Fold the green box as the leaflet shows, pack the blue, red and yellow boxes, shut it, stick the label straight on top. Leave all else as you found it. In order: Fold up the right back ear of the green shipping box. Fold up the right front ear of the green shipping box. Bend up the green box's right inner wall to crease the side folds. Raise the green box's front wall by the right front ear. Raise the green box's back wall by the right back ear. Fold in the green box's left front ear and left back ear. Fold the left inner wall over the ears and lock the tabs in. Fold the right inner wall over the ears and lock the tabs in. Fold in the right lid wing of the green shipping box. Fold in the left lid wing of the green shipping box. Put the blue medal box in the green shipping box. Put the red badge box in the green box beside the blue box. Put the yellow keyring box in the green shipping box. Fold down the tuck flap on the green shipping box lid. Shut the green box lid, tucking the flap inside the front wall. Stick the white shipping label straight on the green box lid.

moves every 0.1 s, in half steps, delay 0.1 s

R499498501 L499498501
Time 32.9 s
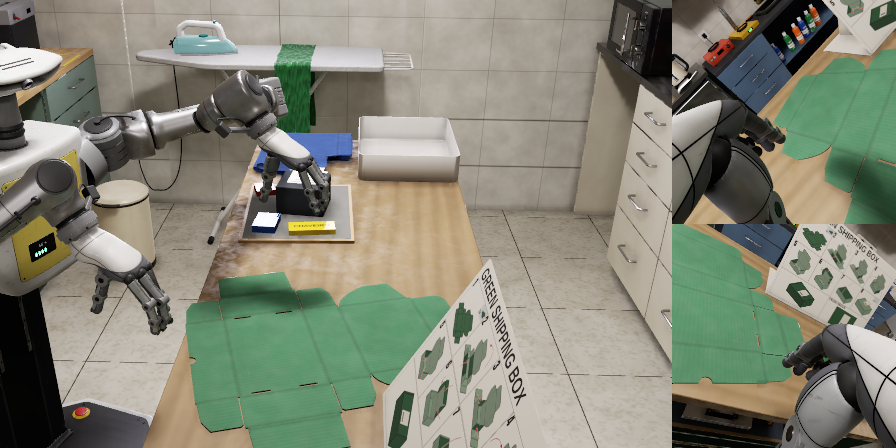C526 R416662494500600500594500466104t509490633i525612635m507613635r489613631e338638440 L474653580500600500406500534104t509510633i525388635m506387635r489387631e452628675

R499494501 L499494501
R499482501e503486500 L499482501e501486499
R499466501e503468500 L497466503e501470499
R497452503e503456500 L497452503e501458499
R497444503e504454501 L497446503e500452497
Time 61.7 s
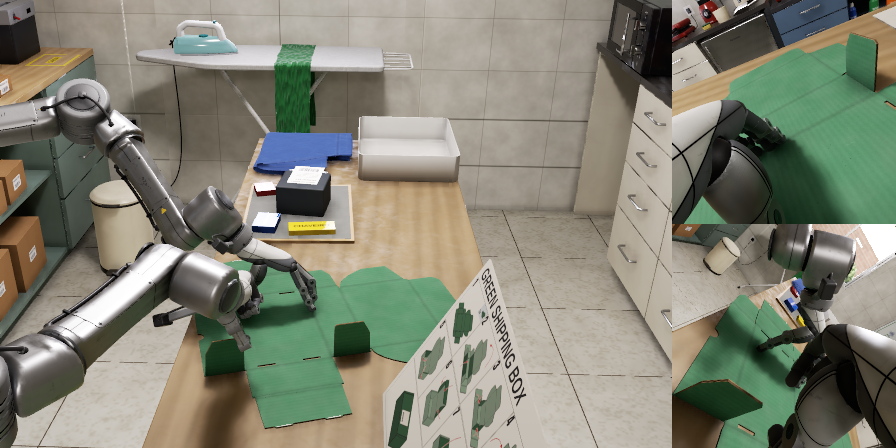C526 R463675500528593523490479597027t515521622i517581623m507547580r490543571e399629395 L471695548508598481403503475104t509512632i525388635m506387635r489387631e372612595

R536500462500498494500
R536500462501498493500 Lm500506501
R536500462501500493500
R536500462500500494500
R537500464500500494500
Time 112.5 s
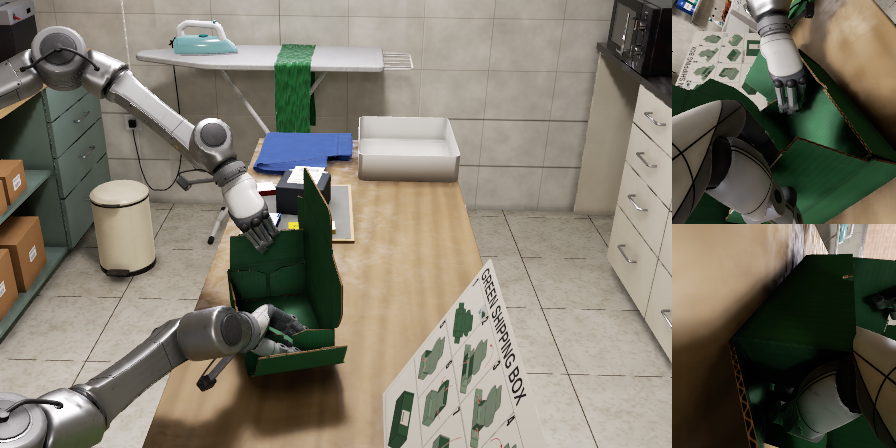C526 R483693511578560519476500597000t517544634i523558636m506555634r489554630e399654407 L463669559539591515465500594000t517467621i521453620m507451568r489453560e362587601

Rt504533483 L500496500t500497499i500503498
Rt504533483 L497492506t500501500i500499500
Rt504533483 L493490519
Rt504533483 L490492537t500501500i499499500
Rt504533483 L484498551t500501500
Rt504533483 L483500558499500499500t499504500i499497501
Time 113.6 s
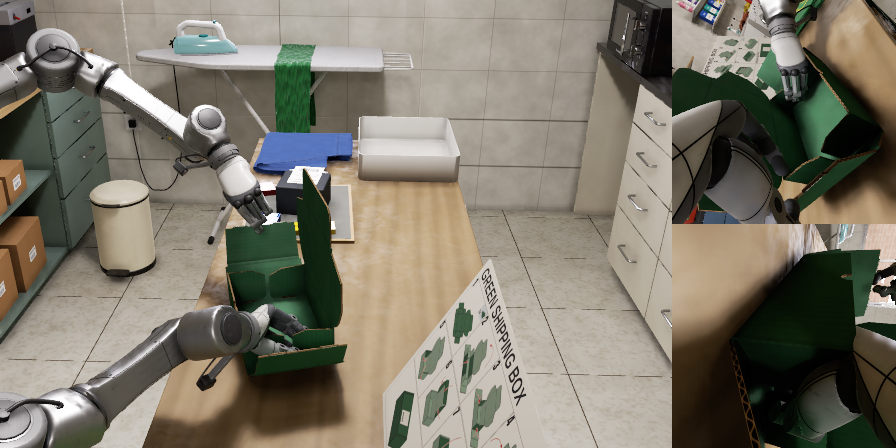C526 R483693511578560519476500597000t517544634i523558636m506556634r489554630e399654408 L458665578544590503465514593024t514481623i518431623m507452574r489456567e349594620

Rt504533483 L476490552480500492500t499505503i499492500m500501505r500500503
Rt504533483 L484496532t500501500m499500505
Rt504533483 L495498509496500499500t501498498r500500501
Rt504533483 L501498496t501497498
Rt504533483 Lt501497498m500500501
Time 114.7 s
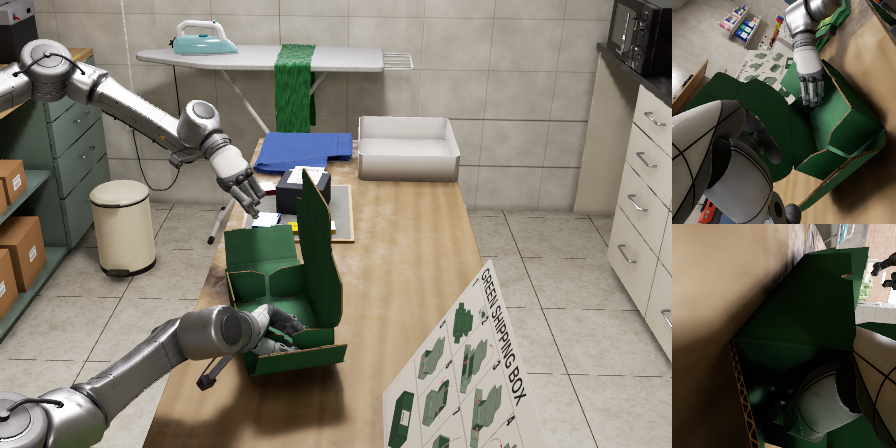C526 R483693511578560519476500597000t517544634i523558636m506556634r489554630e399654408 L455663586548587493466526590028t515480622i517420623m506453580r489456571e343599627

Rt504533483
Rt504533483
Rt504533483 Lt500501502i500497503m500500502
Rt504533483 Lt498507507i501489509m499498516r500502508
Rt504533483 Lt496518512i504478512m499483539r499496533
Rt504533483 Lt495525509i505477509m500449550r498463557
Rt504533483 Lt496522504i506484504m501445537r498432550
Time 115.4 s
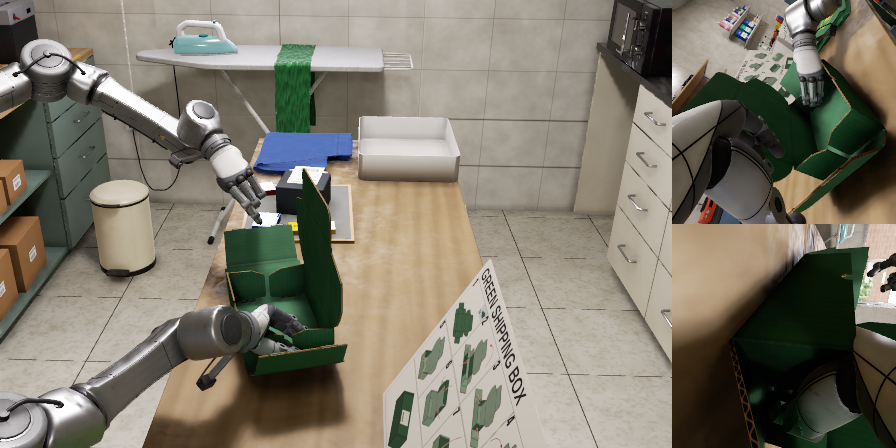C526 R483693511578560519476500597000t517544634i523558636m506556634r489554630e399654408 L455663586548587493466526590063t511496634i520397636m505436620r488452606e343599627

Rt504533483 Li504492500m501458515r501436525
Rt504533483 Lt499506499i503495499m501479501
Rt504533483 Lm500488500r501488498
Rt504533483
R500516497503500494500t504533483 L499502510507500501500t501496500i501502500m500506500r500503500
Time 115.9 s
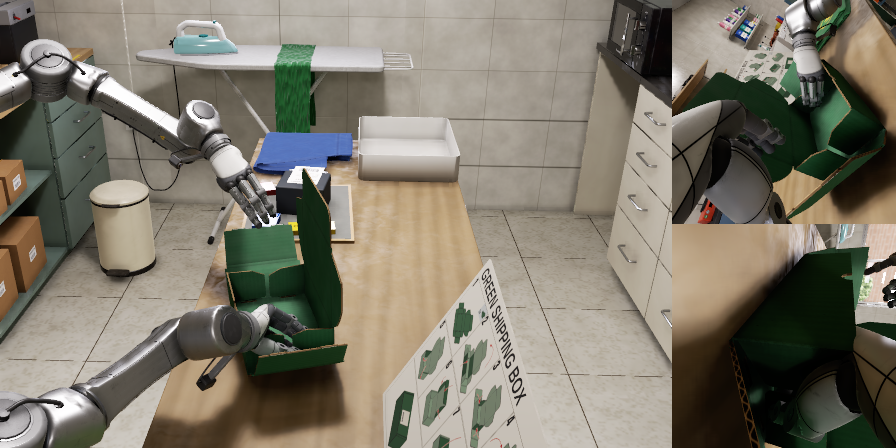C526 R483693511578560519476500597000t517544634i523558636m506556634r489554630e399654408 L455663586548587493466526590104t509510633i524389635m506388636r489388631e343599627

R500514497504500490500t504533483 L499506535520500502500t501492501i500505500m500511500r500508500
R498512496504500487500t504533483 L499508557531500505500t502490501i500508500m500511500r500511500
R497512497505500486500t504533483r500498499 L499510565536498506500t502490500i500505499m500509500r500511500
R497512497505498486500t504533483 L500512564536498506500t502490500m500509500r500510500
Rt504533482 L499516562536498506500t502490500i500504499m500510500r500510500
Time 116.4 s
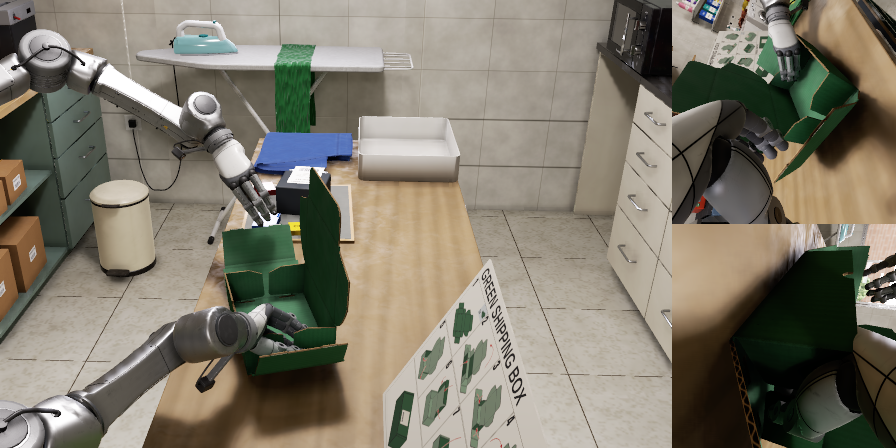C526 R483692511581556520476500597000t517544634i523557636m506556635r489556631e398657407 L455666601545588516465501594078t511496634i525399636m506403635r489402631e345592623

Rt504533483 L500534550530498506500t502490500i500507500m500506500r500511500e518512490
Rt504533483 L505564518518500504500t501496500i500510500m500505500r500505500
Rt504533483 L507568484509500503500t500497500i500510500m500504500r500504500
Rt504533483 L513528452i500499500m500501500r500501500
Rt504533483 L517484433t501486499i500503500m500504499r500502500
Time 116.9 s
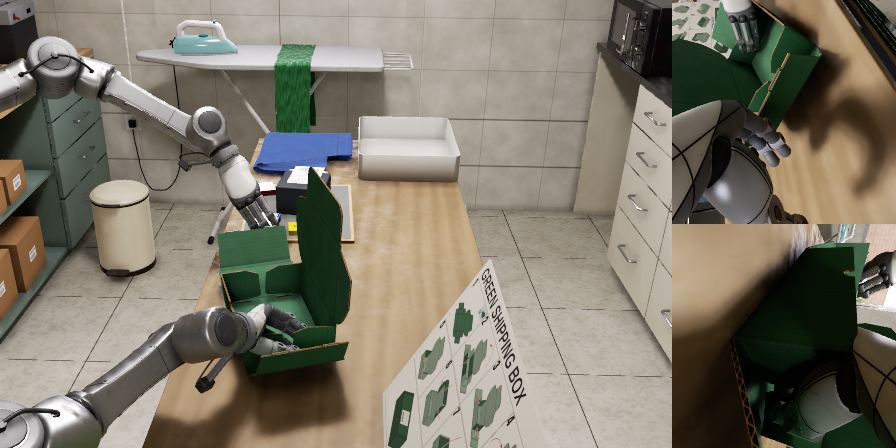C526 R483692511581556520476501597000t517544634i523557636m506556635r489556631e398657407 L456677604542586529465486593060t512487634i524410636m506413636r489412631e349596620

Rt504533483 L515460437t502472495i500511499m500507498
Rt504533483 L513456446t503465492i499519498m500511498
Rt504533483 L513458449t498509501i500501500m501498501
Rt504533483 L514464447t496522504m501492502
Rt504533483 L514470447m501489502
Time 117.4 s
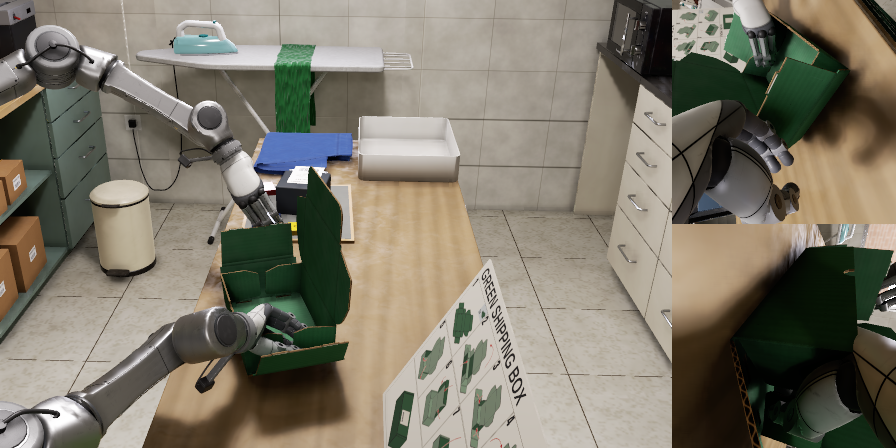C526 R483692511581556520476501597000t517544634i523557636m506556635r489556631e398657407 L460667590542586529465486593043t514475634i524417636m507416635r489413631e354588613

Rt504533483 L514474444
Rt504533483 L515478440m500496500
Rt504533483 L515482435
Rt504533483 L517492433m500499500
Rt504533483 L517500433
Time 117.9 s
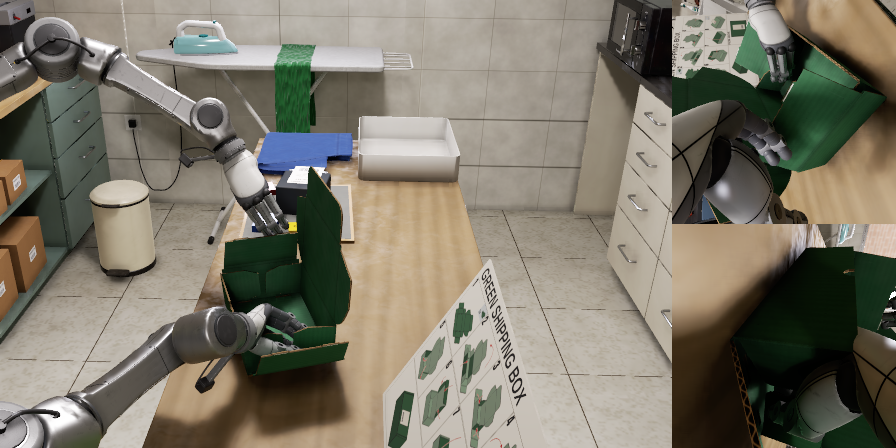C526 R483692511581556520476501597000t517544634i523557636m506556635r489556631e398657407 L464662574542586529465486592057t513485635i525414636m507410636r489413631e359583603

Rt504533483 L517512439m500501500
Rt504533483 L514524447m500501499
Rt504533483 L510532457m500501499
Rt504533483 L508536466i501498500
Rt504533483 L505538474i501495500m500501500
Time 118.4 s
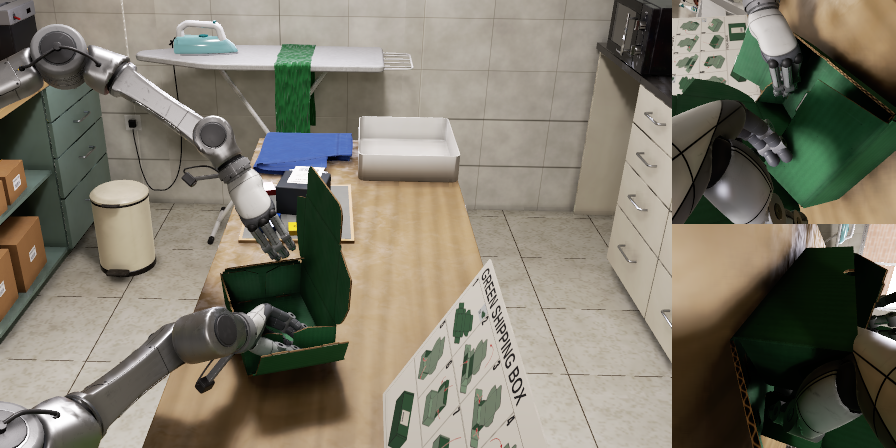C526 R483692511581556520476501597000t517544634i523557636m506556635r489556631e398657407 L468669561542586529465486592054t513485635i524418635m507412635r489413631e365586595

Rt504533483 L504540482i501494500
Rt504533483 L501542490i501493500
Rt504533483 L500534497m500501500
Rt504533483 L500516500i501496500
Rt504533483
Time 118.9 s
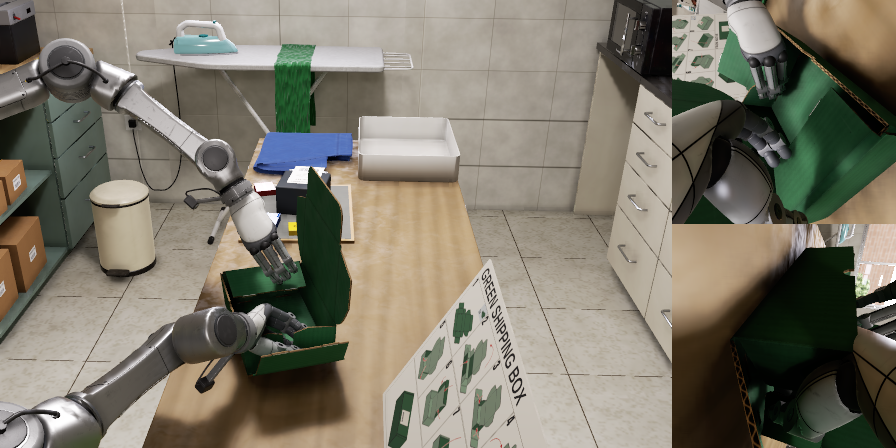C526 R483692511581556520476501597000t517544634i523557636m506556635r489556631e398657407 L468677558542586529465486593057t513485635i525412635m507413635r489413631e368591594

Rt504533483
Rt504533483
Rt504533483 L499506504499502501500t501497499i500502500m500503500r500503500
Rt504533483 L497518511493504504500t501495499i500505500m500505500r500505500
Rt504533483 L498528517489504509500r500505500
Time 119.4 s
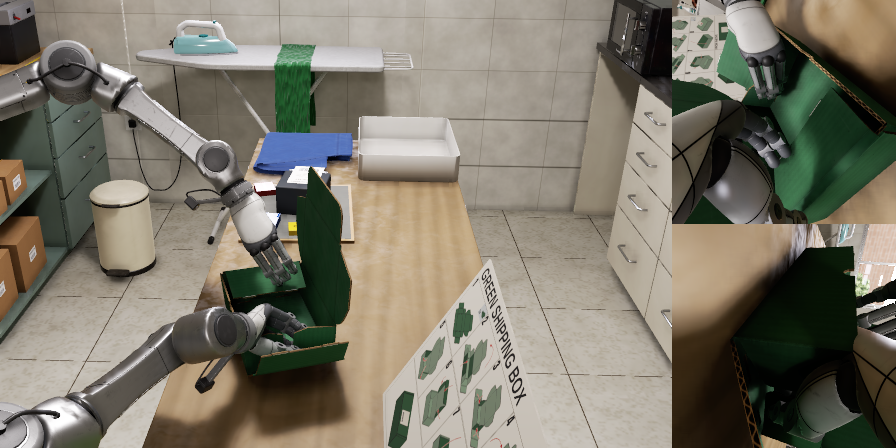C526 R483692511581556520476501597000t517544634i523557636m506556635r489556631e398657407 L468678559542587527466488593052t513483634i525412635m507416635r489415631e368594596

Rt504533483 L498530514489502509500t501496500i500505500m500505500r500505500
Rt504533483 L499530507492500506500t500501500i500505500m500505500r500505500
Rt504533483 L499526504493500504500i500505500r500505500
Rt504533483 L499524504494500503500i500499500m500504500r500505500
Rt504533483 L497522506i500498500m500504500r500505500
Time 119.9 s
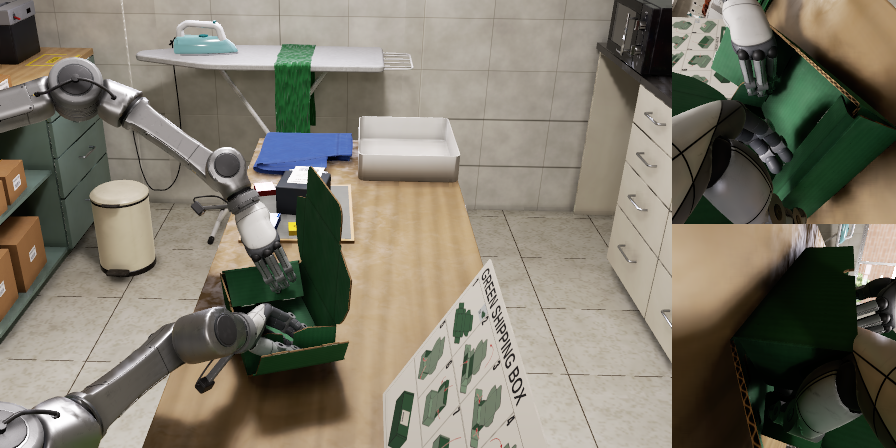C526 R483692511581556520476501597000t517544634i523557636m506556635r489556631e398657407 L468686561537591519468493594046t513483634i525418635m507423635r489423631e368603599

Rt504533483 L497518506496500499500t500499500i500499500m500499500r500502500
Rt504533483 L496516507t500493500i500505500m500501500
Rt504533483 L497514509497500497500t500492500
Rt504533483 L497512509t500494500
Rt504533483 L497510509t500495500i500505500m500504500r500501500
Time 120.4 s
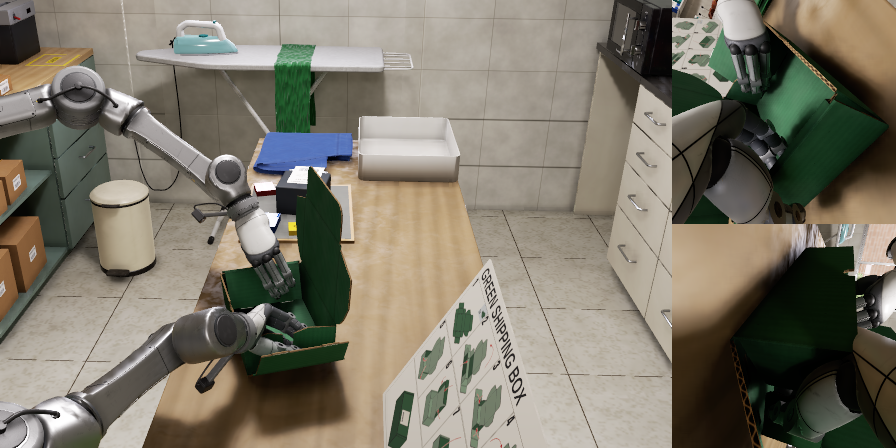C526 R483692511581556520476501597000t517544634i523557636m506556635r489556631e398657407 L467690563538591516467497594038t514476634i525420635m507424635r489425631e367607602

Rt504533483 L497506509t500495500i500505500m500504500r500503500
Rt504533483 L497506509t500496499i500505499r500504500
Rt504533483 L497504509t500495499i500505499m500505499r500505500
Rt504533483 L497504506t500495499i500505499m500505499r500504500
Rt504533483 L499506507497500500500t500495499i499506499r500502499
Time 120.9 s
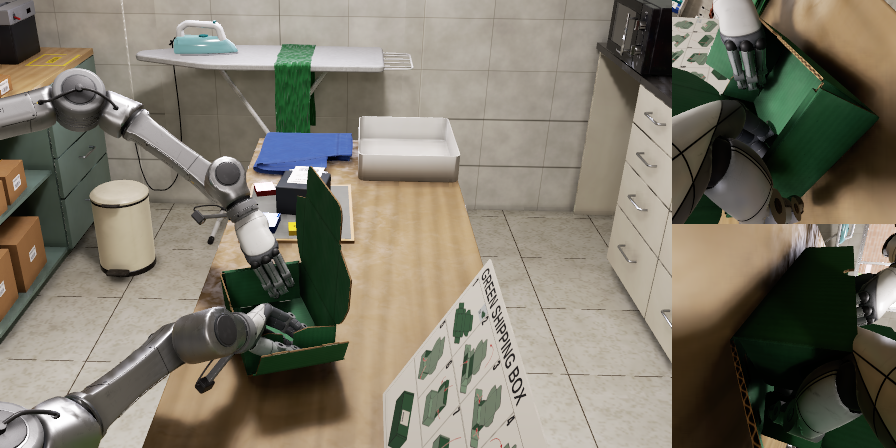C526 R482692511581556520476501597000t517544634i523557636m506556635r489556631e398657407 L467691564538591516468497595028t515470633i525424635m507427635r489429632e367608603

Rt504533483 L499506507496498499500t500495499m500505499r500503499
Rt504533483 L497506509493498499500t500495499i499507499m500506499
Rt504533483 L497504509491500497500t499495499r500501500
Rt504533483 L499504510490500496500t499496499i500507499r500502500
Rt504533483 L499504510487498496500t499496499i499508499m500506499
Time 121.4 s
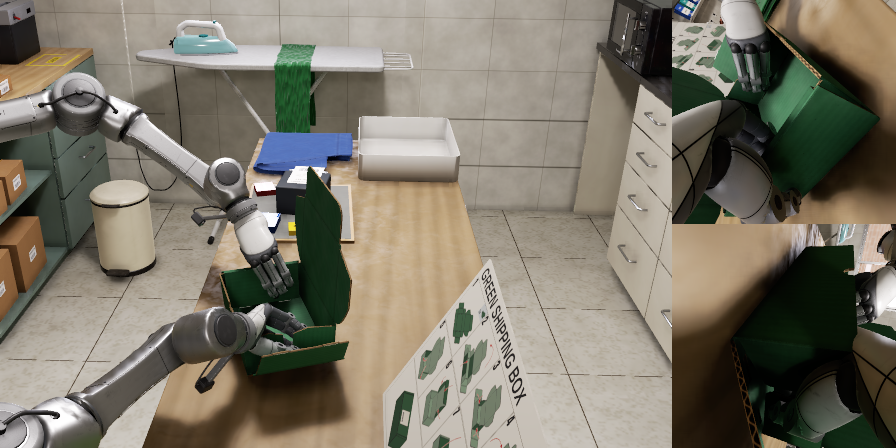C526 R482692511581556520476501597000t517544634i523557636m506556635r489556631e398657407 L467691564540591510468504595021t516464632i525426635m507428635r489430631e365612607

Rt504533483 L499502510487498496500t499495498i499508498r500503499
Rt504533483 L499502510489500495500t500493498i499511498m499509498r500504499
Rt504533483 L499502510491498497500t500491497i499511497m499510497
Rt504533483 L499500510496498499500t500492498
Rt504533483 Lt499492498
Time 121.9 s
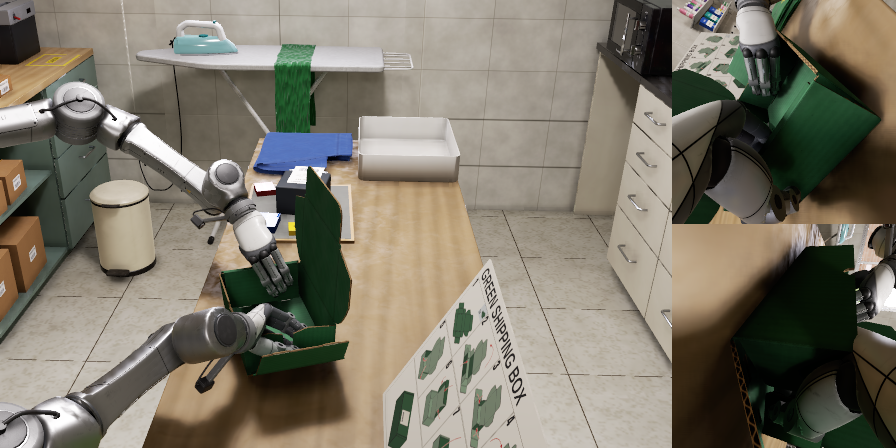C526 R482692511581556520476501597000t517544634i523557636m506556635r489556631e398657407 L467691564542591502468513594018t517463631i525428635m506429636r489430632e362618611

Rt504533483 Lt499493498
Rt504533483 Lt499493498r500505499
Rt504533483 Lt499493498
Rt504533483 Lt499491497i499510497m500509497
Rt504533483 L500500506494498497500t500485495i499513496m500511496r500506498
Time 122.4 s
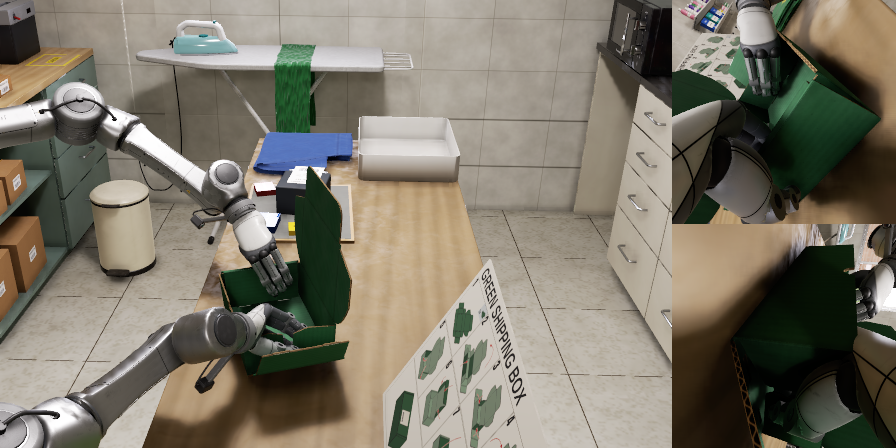C526 R482692511581556520476501597000t517544634i523557636m506556635r489556631e398657407 L467691565543590501468513594017t517462632i525429635m507429635r489430632e362618611

Rt504533483 L502500504490498496500t500485494i498514496
Rt504533483 L502500504491498497500t500482494i498514496m499512496r500506498
Rt504533483 Lt501481493i498513496m499512496
Rt504533483 Lt501481493i499512497
Rt504534483 Lt501480492i499512497m500511497r500505498
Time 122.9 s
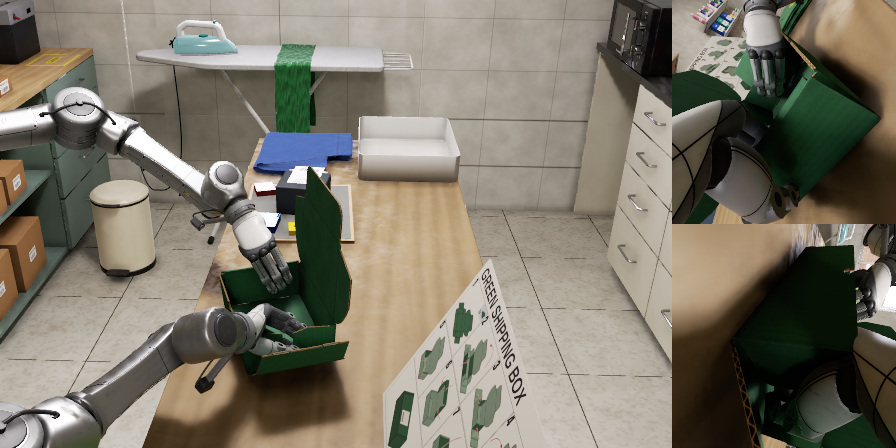C526 R482692511581555520476501597000t517544634i523557636m506556635r489556631e398657407 L467691565544590497468518593006t517458631i524437633m506436634r489433631e361621613

Rt504533483 Lt501479491i499510497m500510497r500505498
Rt504533483 Lt501478491i499510497m499510497
Rt504534483 Lt501476489i499511496m499511496
Rt504534483 Lt501474488i499512495m499512495
Rt504534483 Lt501473488r500505499
Rt504534483 L501500496506500497500t501473488i498512495m499512495
Rt504534482 L500500494513498493500t501473488
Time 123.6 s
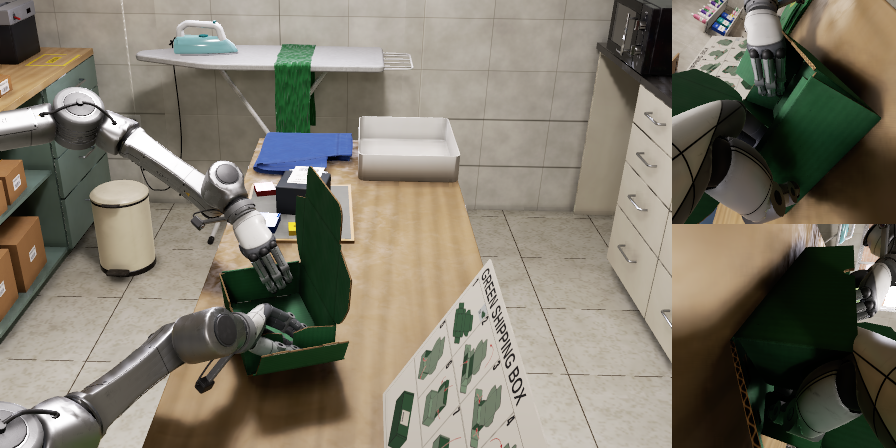C526 R482692511581555520476501597000t517544634i523557636m506556635r489556631e398657407 L467691565544590498468518593003t517458632i525439634m507437635r489434631e361620613

Rt504534482 L498500493517498491500t501473488r500506498
Rt504534482 L497502492518498490500t501473487
Rt504534482 L497502492519496485500t501473487
Rt504534482 L494504492522496480500t501472487
Rt504534482 L494504492525498474500t501472487m500512494
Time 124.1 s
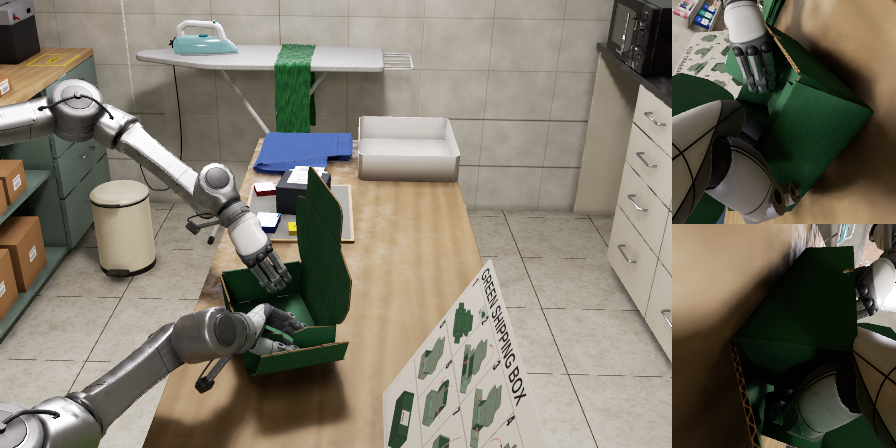C526 R482692511581555520476501597000t517544634i523557636m506556635r489556631e398657407 L467691565553584513467507594004t517458632i524439634m506438636r489436631e360616613

Rt504534482 L494506492526500472500t501472486i498511496
Rt504534482 L496508493521500475500t501472486
Rt504534482 L496510493516500477500t501471486r500503499
Rt504534482 L494514494512502478500t500471486
Rt504534482 L496520496509502481500t500471486r500502500
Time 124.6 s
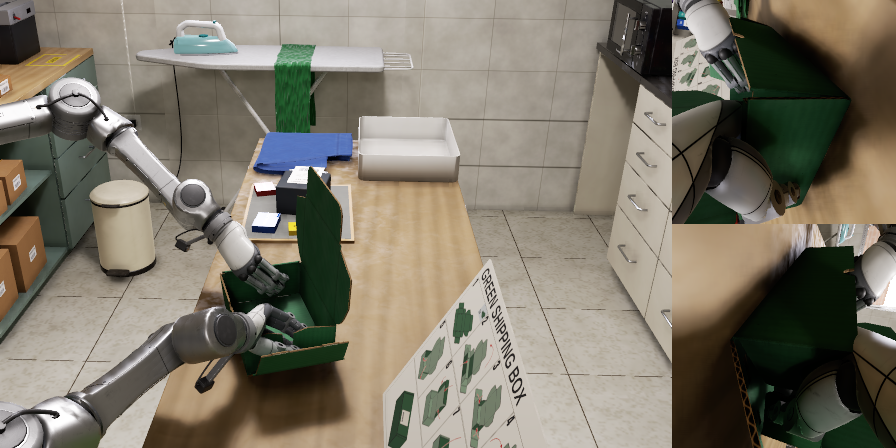C526 R482692511581555520476501597000t517544634i523557636m506556635r489556631e398657407 L467691564570566527467497594004t517459632i523439634m507439635r489438630e358619616

Rt504534482 L496522496505500486500t500471486
R501516499t504534483 L496526496504500487500t503472487i499515494
Rt504534483 L496526496505502489500t503472486r500503499
R501516499t504534482 Lt503472486
Rt504534482 Lt503472487
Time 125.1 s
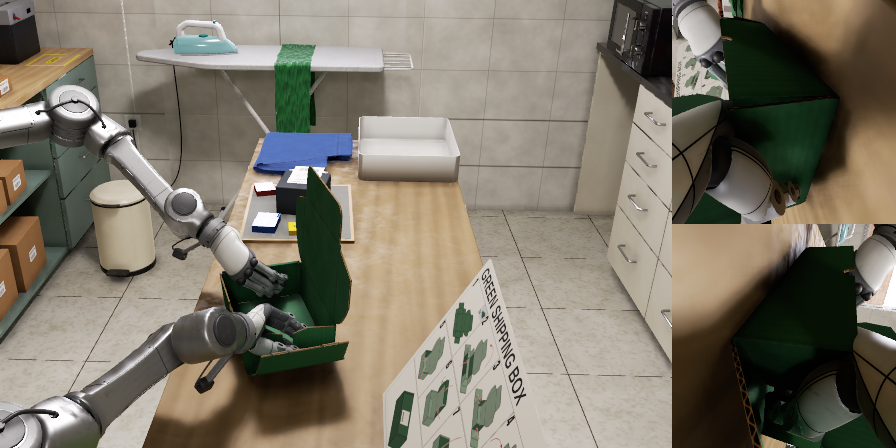C526 R482692511581555519476501597000t517544634i523557636m506556635r489556631e398657407 L467691564573562529466497594004t517459632i525440634m507439635r489438631e358621617

Rt504534482 L496526496t503472486r500503499
Rt504534482 Lt503471486
R503512497503496494500t502518493i499489496m500495498r500498499 L497526494510504490500t503471486m499511495
R503506494500490503500t500500501i500499500m500499500r500500501 L500522492515504493500t503471486
R504500493499488510500t500499500i500501500m500501500r500501500 L501520493517504491500t503471486
R507492493499494513500 L500520494512502490500t503471486r500503499
